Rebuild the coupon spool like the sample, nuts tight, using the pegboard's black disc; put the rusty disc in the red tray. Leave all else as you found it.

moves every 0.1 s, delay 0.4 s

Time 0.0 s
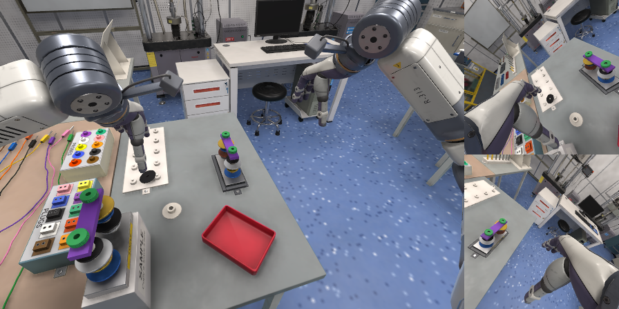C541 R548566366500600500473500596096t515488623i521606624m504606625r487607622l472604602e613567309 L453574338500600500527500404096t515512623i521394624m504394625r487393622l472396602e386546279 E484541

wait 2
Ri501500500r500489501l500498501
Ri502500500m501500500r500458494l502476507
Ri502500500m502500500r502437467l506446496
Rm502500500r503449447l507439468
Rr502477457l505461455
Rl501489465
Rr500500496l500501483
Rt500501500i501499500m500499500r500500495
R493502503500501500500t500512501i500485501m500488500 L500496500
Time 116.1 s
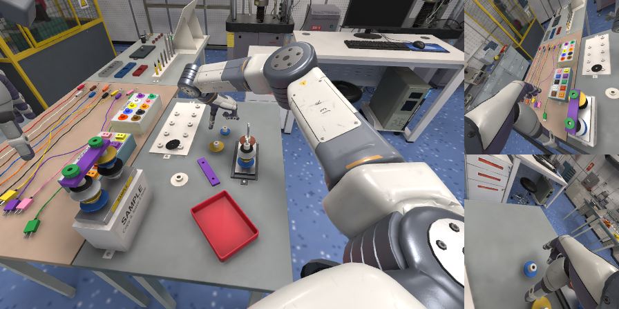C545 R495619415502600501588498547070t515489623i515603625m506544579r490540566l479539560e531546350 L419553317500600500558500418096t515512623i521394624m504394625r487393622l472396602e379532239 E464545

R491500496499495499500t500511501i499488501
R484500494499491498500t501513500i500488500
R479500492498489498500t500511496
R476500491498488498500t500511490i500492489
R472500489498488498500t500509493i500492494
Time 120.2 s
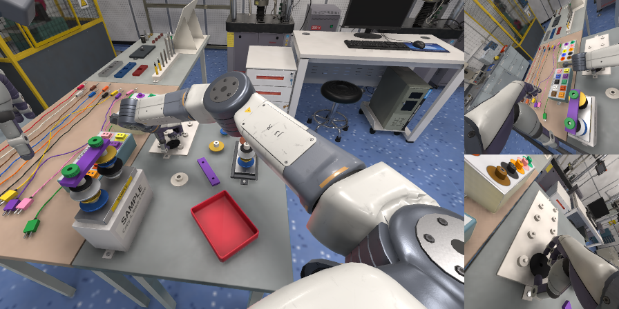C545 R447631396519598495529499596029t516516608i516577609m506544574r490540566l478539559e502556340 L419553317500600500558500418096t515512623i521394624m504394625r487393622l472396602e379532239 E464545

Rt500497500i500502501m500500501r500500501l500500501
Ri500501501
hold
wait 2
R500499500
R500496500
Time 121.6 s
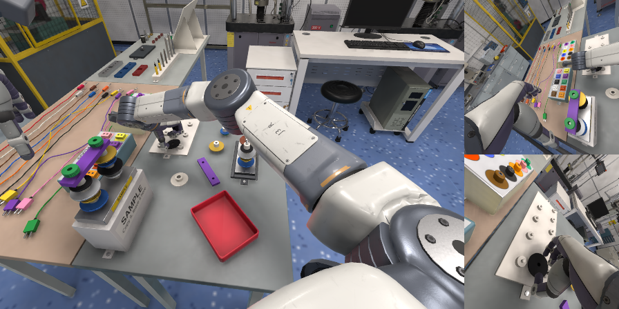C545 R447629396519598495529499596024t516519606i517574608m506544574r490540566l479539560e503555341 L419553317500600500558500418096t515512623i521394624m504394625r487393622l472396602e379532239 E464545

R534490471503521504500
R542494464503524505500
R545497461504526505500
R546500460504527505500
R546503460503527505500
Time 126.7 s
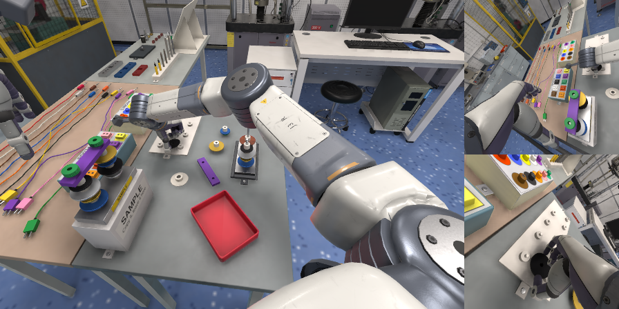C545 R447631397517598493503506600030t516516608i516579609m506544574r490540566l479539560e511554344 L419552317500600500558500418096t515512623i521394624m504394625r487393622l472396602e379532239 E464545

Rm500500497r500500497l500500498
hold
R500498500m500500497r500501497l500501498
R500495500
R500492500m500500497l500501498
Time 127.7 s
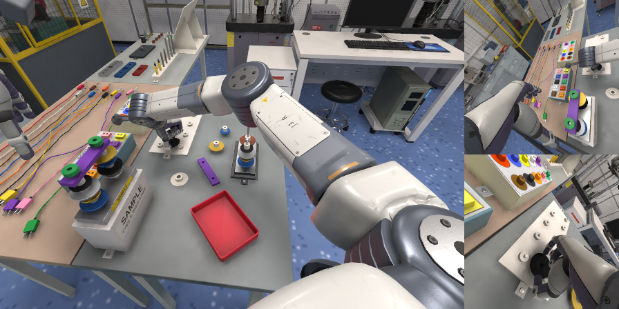C545 R447630397517598493503506600030t515516609i517578609m506544565r491541558l479541553e511553344 L419552317500600500558500418096t515512623i521394624m504394625r487393622l472396602e379532239 E464545

R525486479503523503500
R536491470504529504500
R543495463505533504500
R546497460505536504500
R546500459505536504500
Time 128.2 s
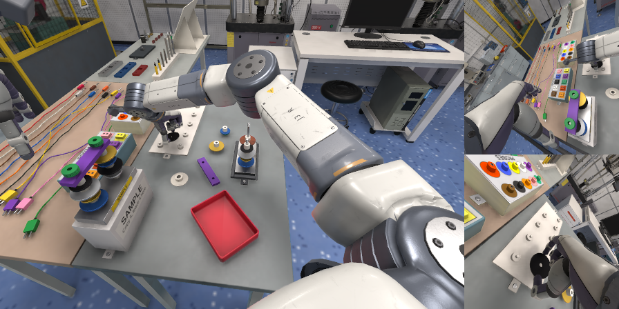C545 R448622396517598493507506600031t516516609i517578609m506545563r490542556l478542551e514547345 L419552317500600500558500418096t515512623i521394624m504394625r487393622l472396602e379532239 E464545

R546503460504535504500
R542506464504533503500e523500504
R534510471503530503500
R522515480502522502500
R510522490
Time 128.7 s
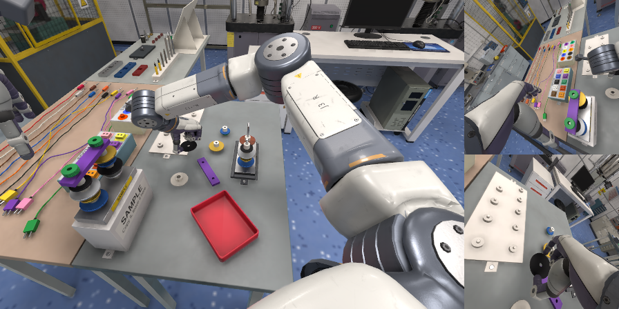C545 R467619378505600496560500580031t517516609i517578609m506546563r490542556l478542551e527542348 L419552317500600500558500418096t515512623i521394624m504394625r487393622l472396602e379532239 E464545

R503520497500504499500
R500512500
hold
hold
R500500499
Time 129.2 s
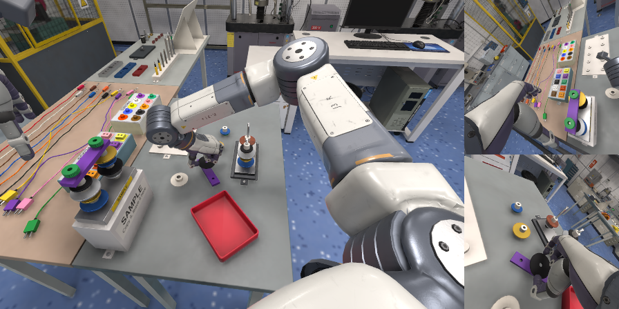C544 R481625366499600501587500550031t517516609i517578609m506546563r490542556l478542551e535545350 L419553317500600500558500418096t515512623i521394624m504394625r487393622l472396602e379532239 E464545

R500502500
R499509499
R499516499
R500514499
hold
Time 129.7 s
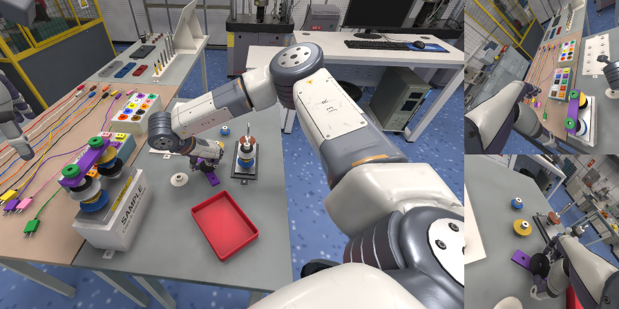C544 R481628366500600501587499549031t517516609i517578609m506546563r490542556l478542551e533547350 L419553317500600500558500418096t515512623i521394624m504394625r487393622l472396602e379532239 E464545

hold
Rt501514496i501486496r500501500
Rt500505499i500495499r500501500
Rt500499502i500501502r500499500
Rt499497505i500503506r500499500
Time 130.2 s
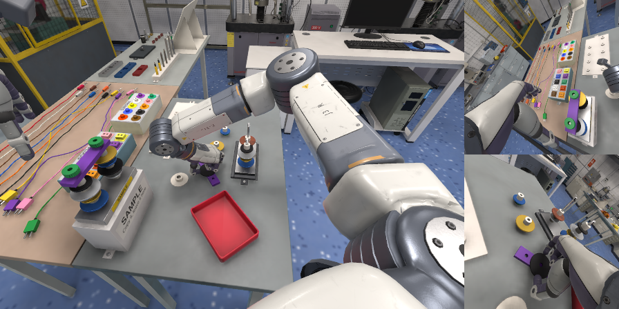C544 R481632366500600501587499549031t517516609i517578609m506546563r490542556l478542551e532549350 L419553317500600500558500418096t515512623i521394624m504394625r487393622l472396602e379532239 E464545

Rt499495507i500505507
Rt498496505
Rt500498503
Rt500499501m500499505r500498502l500499501
Rt500499500i499501500m500498507r500499506l501498505
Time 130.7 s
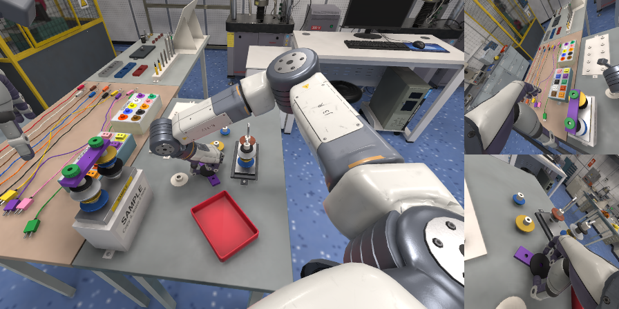C544 R481632366500600500587499549034t516514612i516581613m506546563r490542556l478542551e532549350 L419553317500600500558500418096t515512623i521394624m504394625r487393622l472396602e379532239 E464545

Rm500498507r500499506l500498504
Rm500500506l501498506
Rm500500505r500500502
R500499500t500499500r500500502l501500504
R500496500r500500502l500500502
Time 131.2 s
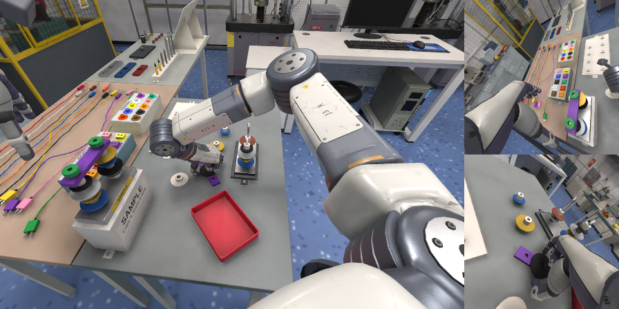C544 R481632366500600500587499549038t515510616i516584616m506544568r490540560l478540554e532549350 L419553317500600500558500418096t515512623i521394624m504394625r487393622l472396602e379532239 E464545

R500492500r500500502
R500483500r500500502
R500476500
R500471500
R500473500
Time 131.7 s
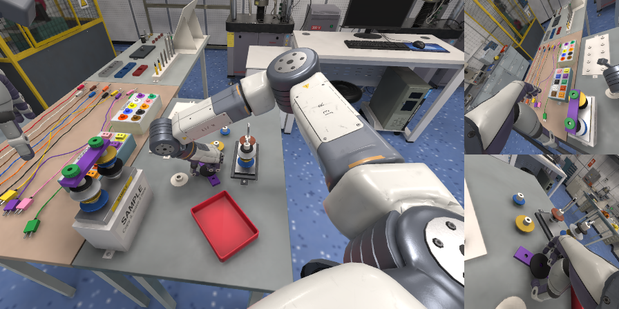C545 R481632366500600500587499549039t515509616i515584616m506543574r490540564l479539559e532549350 L419553317500600500558500418096t515512623i521394624m504394625r487393622l472396602e379532239 E464545

R500482500
hold
hold
hold
hold
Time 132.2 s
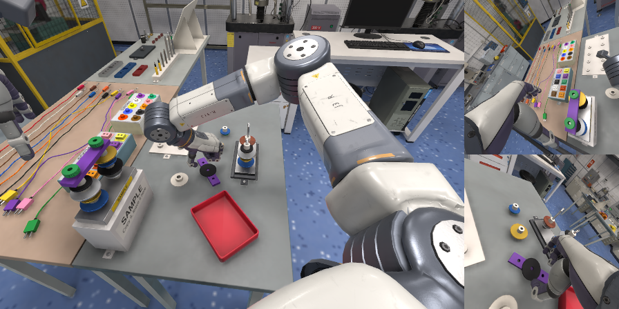C544 R481620366500600500587500549040t515509616i515584616m506544574r490540566l479539559e535543350 L419553317500600500558500418096t515512623i521394624m504394625r487393622l472396602e379532239 E464545

Rt500498502i500503503m500500504
Rt501492506i502510508m499505523
Rt500485507i504513508m499528544
Rt499482505i505517504m500552544
Rt500488502i506510501m501555526
Rt501494500i505505499m501537507
Rt500498500i503501500m501517500
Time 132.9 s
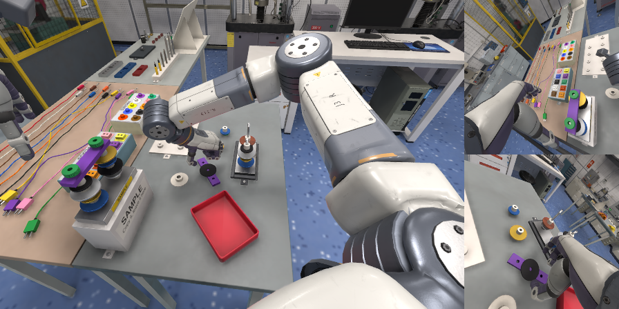C545 R481619366500600500587499549045t515506618i516589620m506543581r490540566l479539559e535542350 L419553317500600500558500418096t515512623i521394624m504394625r487393622l472396602e379532239 E464545

hold
R500499500t499506501i500495500m500493500
R501492501t500514502i500488501m500488500
R503485502t500515501m500488500
R507479505i500494499m500488500
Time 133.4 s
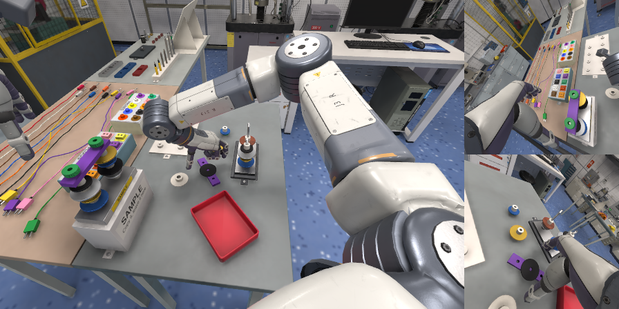C545 R481619366500600500587499549096t516488623i523604625m506603625r490540566l479539559e535542350 L419553317500600500558500418096t515512623i521394624m504394625r487393622l472396602e379532239 E464545

R510476507i500493499m500488500
R515473511i500491499m500488500e516480497
R518473513t500501498i500490500m500488500e517474495
R521474516t500509500i500489500m500488500e520477495
R523476517t500512500i500488500m500493500e523485496
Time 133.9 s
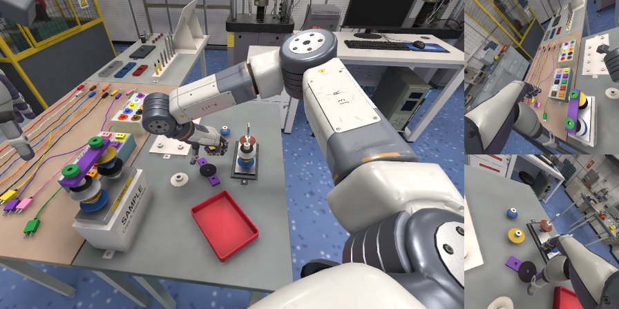C545 R482615366500600501587499549074t515502626i523592626m506592625r490540566l479539559e537540350 L419553317500600500558500418096t515512623i521394624m504394625r487393622l472396602e379532239 E464545

R526479519500501499500t500511500i500490500m500495500e525491496
R527481520t500510500m500497500
R528484520t500502500i500498500
R528486521t501511498i500493498m500493498r500500498l500501499
R529490521t500502500i500499500m500499500r499500500l501500500
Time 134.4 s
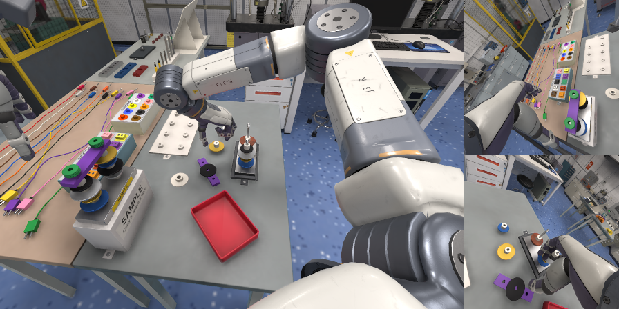C544 R491602373500600500587500549048t515512625i523576626m506573625r490540566l479539559e547531348 L419553317500600500558500418096t515512623i521394624m504394625r487393622l472396602e379533239 E464545

R528494521t500512498i500495499m500495499r500500499l500500499
R525501518t499499501i500503501m500503501r500500501l500500501
R519507514501500499500
R513513509
R509517507
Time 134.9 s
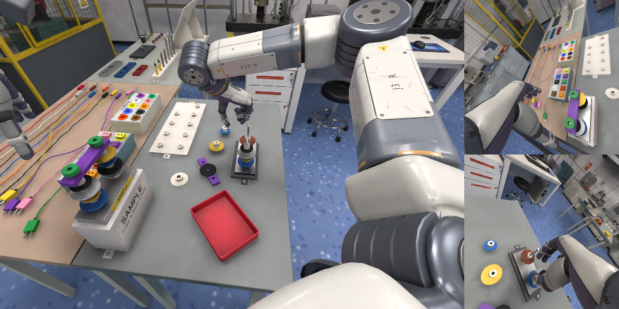C544 R503595382501600500588499548029t516523624i523567625m506568624r490540565l478539559e559529346 L419552317500600500558500418096t515512623i521394624m504394625r487393622l472396602e379532239 E464545

R505521504
R502524502
R501526500
R500526500
R500525500
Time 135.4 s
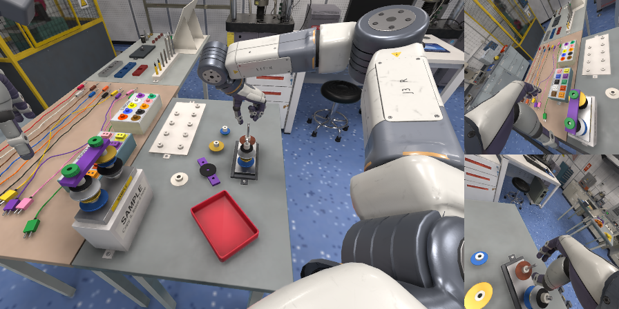C545 R514598389502600501588498548031t515523625i523570626m506570625r490540566l478539560e565532345 L419552317500600500558500418096t515512623i521394624m504394625r487393622l472396602e379532239 E464545

R499522500
R500519500
R500516499
R500509500
hold
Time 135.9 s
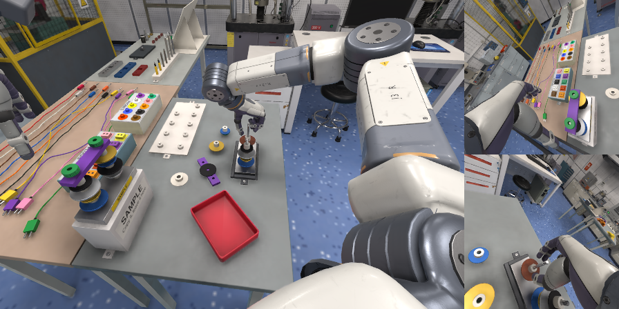C545 R514610389502600501588498548031t515523625i523570626m506570625r490540566l478539560e564537347 L419552317500600500558500418096t515512623i521394624m504394625r487393622l472396602e379532239 E464545

R500500500
hold
hold
R499500500500501500500t500512500i500489500m500488500
Rt501506499i500498499m500498499
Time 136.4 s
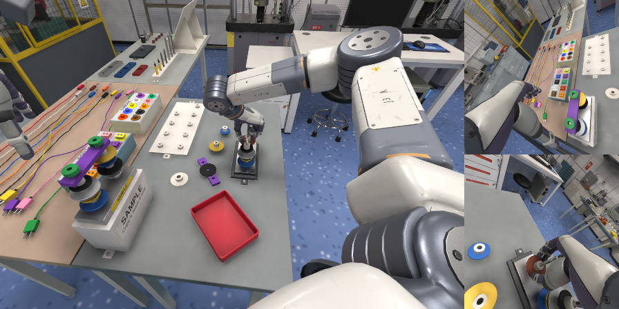C545 R514616389502600501588498548031t515523625i523570626m506570625r490540566l478539560e562539347 L419552317500600500558500418096t515512623i521394624m504394625r487393622l472396602e379532239 E464545

Rt500505500i500496500m500496500
Rt500501500i500499500m500499500
Rt500506498i500494499m500495499r500500499l501500499
Rt500504500i500495500m500496500r500500501l501500500
Rt500503500i500499500m500499500r500500501
R500499500t501507498i500497499m500497499r500500499l500500499
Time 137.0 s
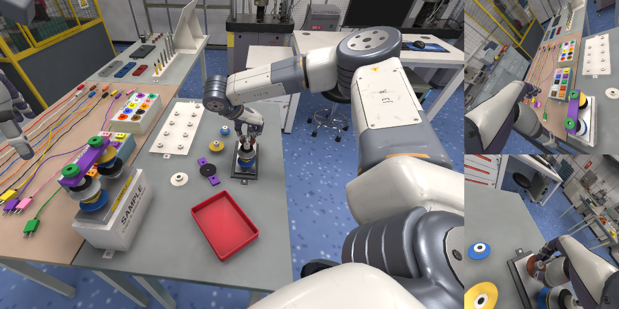C545 R514616389502600501588498547020t515530624i523565625m506565625r490540566l478539560e562539348 L419552317500600500558500418096t515512623i521394624m504394625r487393622l472396602e379532239 E464545

R500497500t501512496i499495498m500495497r500500497l500500497
R500494500t501513496i499494498m500494497
R500484500t501512496i499494498m500493497r500500497l501500497
R500474500r500500497
R500466500l501501498
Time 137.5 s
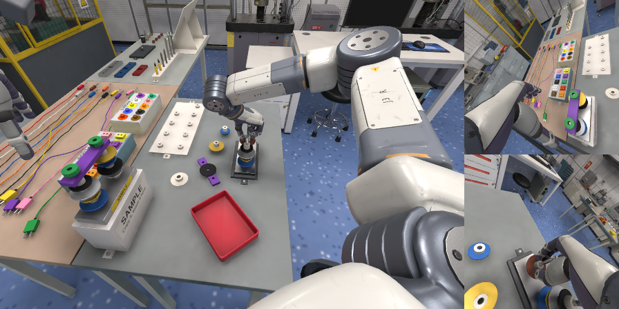C545 R514616389502600501588498547012t515534624i524561625m506562625r490540565l479539559e562539348 L419552317500600500558500418096t515512623i521394624m504394625r487393622l472396602e379532239 E464545

R500462500r500500497l500500498
R500462500
R498465499r500501497l500500498
R491478493
R482492487
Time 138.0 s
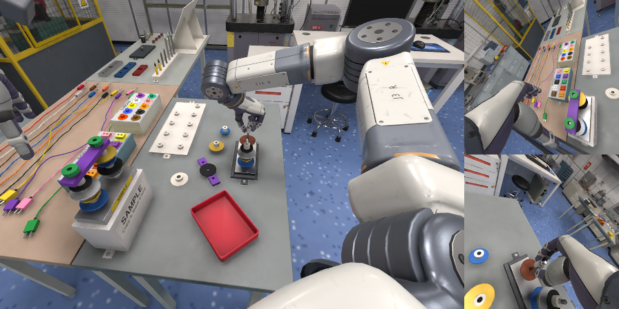C545 R514605389502600501588498547010t515535624i524560625m507562625r490540561l479540555e564536347 L419552317500600500558500418096t515512623i521394624m504394625r487393622l472396602e379532239 E464545

R470509478r499501498l500501499
R462519472e468502507
R457527469e461504507
R457529469r500501499l500501499e459506506
R458532470
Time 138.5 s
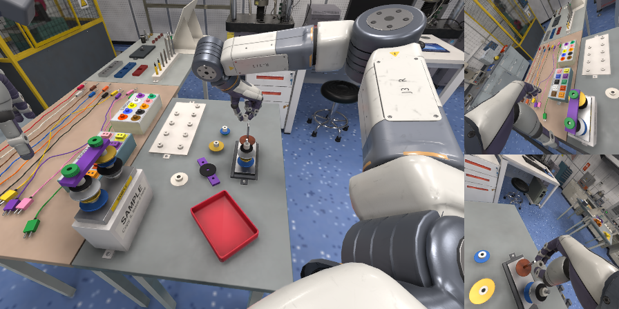C544 R509594386502600501588498547010t515535624i524560625m507562625r490541558l479540553e563531345 L419552317500600500558500418096t515512623i521394624m504394625r487393622l472396602e379532239 E464545

R461534472
R468537476
R475536481
R486530489500499501500
R494521496
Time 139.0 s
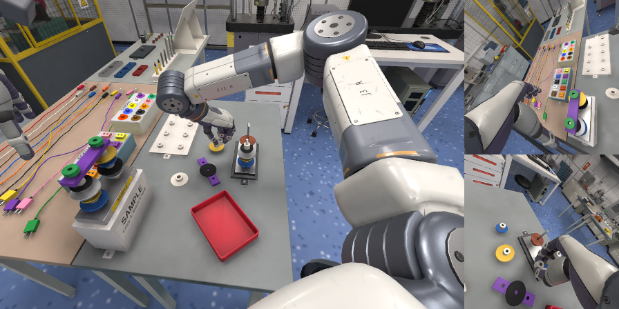C544 R489608372502600501588497547010t515535624i524560625m507562625r490542556l478542551e545534349 L419553317500600500558500418096t515512623i521394624m504394625r487393622l472396602e379532239 E464545

R500511500
hold
hold
hold
R500509500
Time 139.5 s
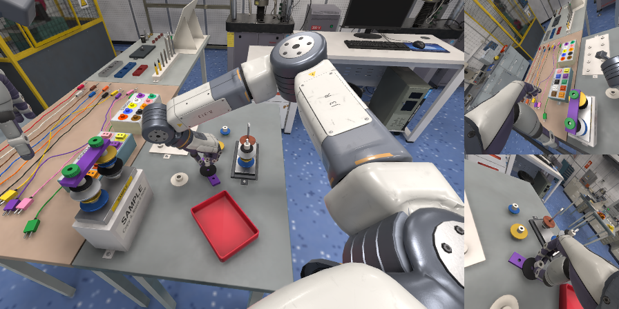C545 R481622365502600501588498548010t515535624i524560625m507562625r490542556l478542551e533542349 L419553317500600500558500418096t515512623i521394624m504394625r487393622l472396602e379532239 E464545

R499517500
R499517500
hold
R500501500
hold
hold
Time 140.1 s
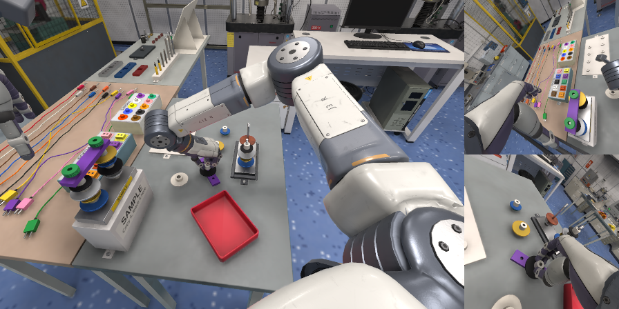C545 R481626365501600501588498548010t515535624i524560625m507562625r490542556l478542551e532544350 L419553317500600500558500418096t515512623i521394624m504394625r487393622l472396602e379532239 E464545

hold
R501499500
R501499500
R501500500
hold
hold
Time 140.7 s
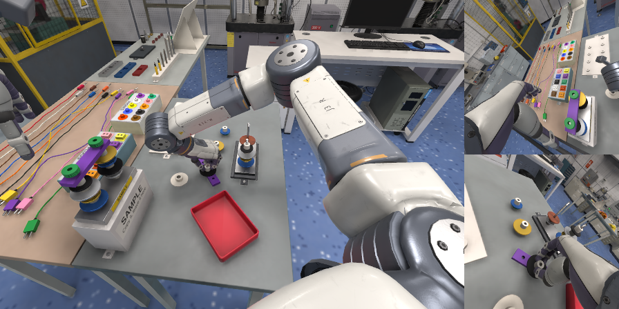C545 R481627365501600501588498548010t515535624i524560625m507562625r490542556l478542551e532545350 L419553317500600500558500418096t515512623i521394624m504394625r487393622l472396602e379532239 E464545

Rt501506498i499497499m500496499
Rt501500500i500499500m500499500
Rt500498500i500502500m500502500
Rt500496500i500505500m500504500
Rt499489500i500511500m500511500r500499502l500499501
Rt499477500i500523500m500523500r500497503l501497503
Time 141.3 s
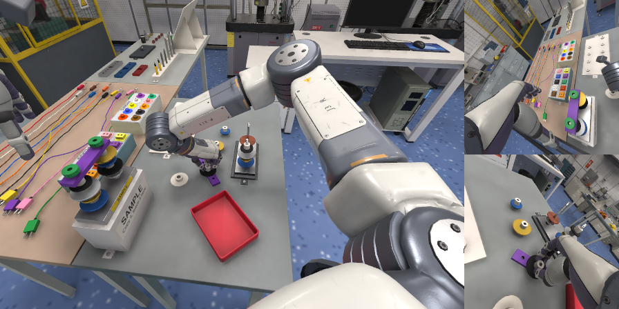C545 R481627365501600501588498548011t515535624i524560625m507562625r490542556l478542551e532545350 L419553317500600500558500418096t515512623i521394624m504394625r487393622l472396602e379532239 E464545

Rt500478500i500521500r500499506l501498505
Ri500514500r500499504l500499503
Rt500493500r500500503l500500502
Rr500500502l500500502
Rr500500502
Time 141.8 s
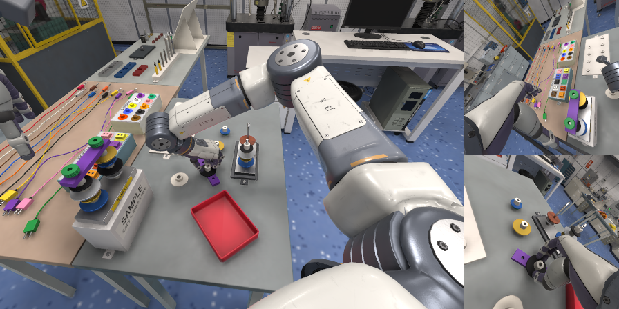C545 R481627365501600501588498548035t515523624i524572625m507574625r490541558l478540552e532545350 L419553317500600500558500418096t515512623i521394624m504394625r487393622l472396602e379532239 E464545

Rr500500502
Rr500500502l501500502
R500499500r500500502
R500491500r500500502
R500476500l500500501
R503462503
R510454507
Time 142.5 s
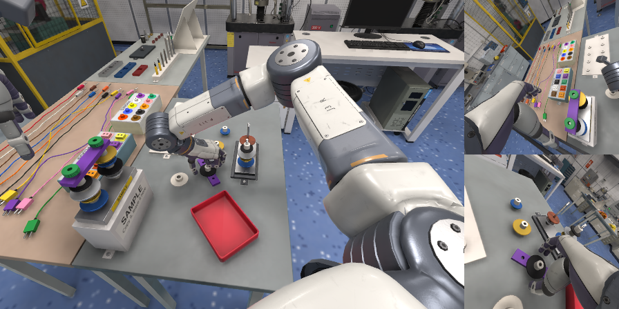C545 R481627365501600501588498548064t515507624i524586625m507587625r490540564l478539558e532545350 L419553317500600500558500418096t515512623i521394624m504394625r487393622l472396602e379532239 E464545

R519454514
R529457521e533478497
R538463527e539479495
R543469530e541487495
R545476532500501499500e541493494
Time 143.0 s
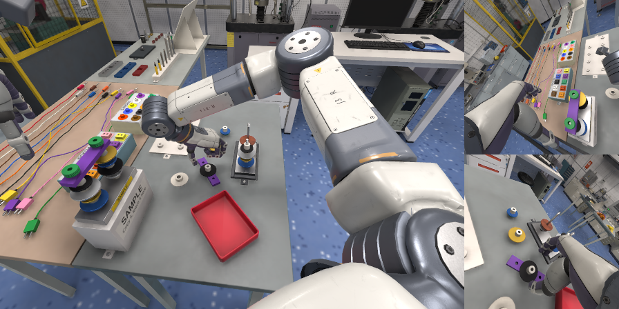C545 R482617366501600501588498548064t515507624i524586625m507587625r490540566l479539559e536539349 L419553317500600500558500418096t515512623i521394624m504394625r487393622l472396602e379532239 E464545

R547482534e539497494
R542492532
R533503525500500500500
R522515516
R511524508
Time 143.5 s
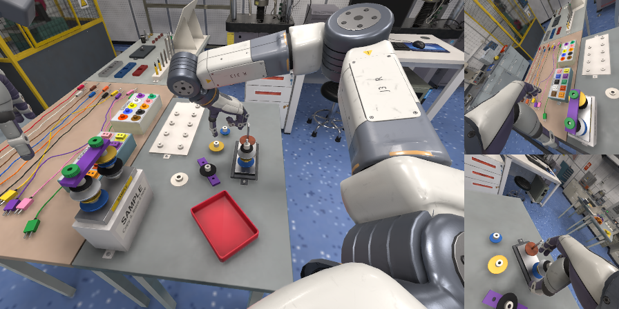C544 R500597379501600501588498548064t515507624i524586625m507587625r490540566l479539559e555531347 L419553317500600500558500418096t515512623i521394624m504394625r487393622l472396602e379532239 E464545

R503530503
R499532500
R499532500
R500533500
R500529500
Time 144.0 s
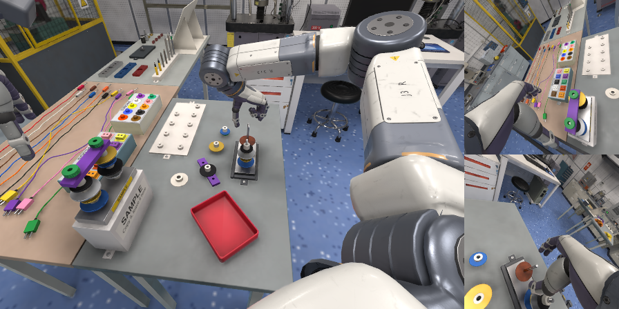C545 R514600389502600501588498547064t515507624i524586625m507587625r490540566l479539559e565534346 L419553317500600500558500418096t515512623i521394624m504394625r487393622l472396602e379533239 E464545

R500523500
R499515500
hold
hold
hold
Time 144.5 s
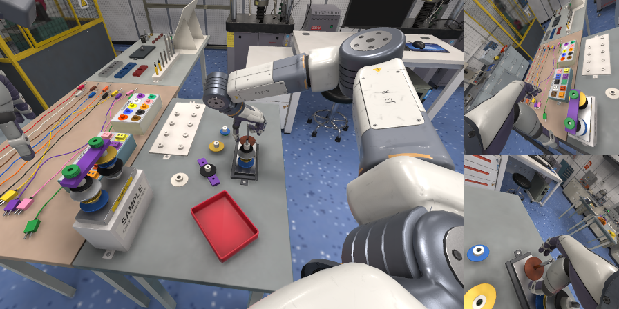C545 R514616390502600501588498547064t515507624i524586625m507587625r490540566l479539559e563540348 L419553317500600500558500418096t515512623i521394624m504394625r487393622l472396602e379532239 E464545

Rt500506500i500495500m500494500
R500499500m500489500
Rt500506500i500495500m500494500
Rt500505500i500495500m500495500
Ri500495500m500501500
Rt500501500i500499500m500499500
